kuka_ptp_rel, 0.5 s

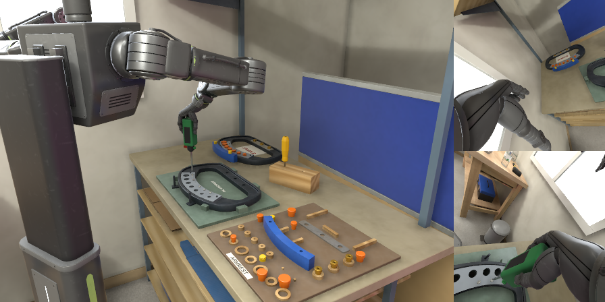R joints 75 25 -94 87 103 -49 -49, 484 31 236, 4 2 -100, -17 99 2, 36, tips 13 11 105, 18 60 106, 3 59 106, -10 59 102, -23 53 92. L joints -67 78 94 128 86 -81 27, 383 402 488, 0 0 -100, -100 0 0, 81, tips 13 10 103, 18 -89 104, 3 -90 105, -11 -90 102, -24 -88 86. Torso joints 891. Base. Camera -530 -805 609, 79 52 -33, 54 -84 -2

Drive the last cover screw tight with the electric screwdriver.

R: PTP_REL {A1 -0.18, A2 0.00, A3 0.00, A4 0.03, A5 -0.56, A6 0.41, A7 0.43}
R: GRIP(20.8)
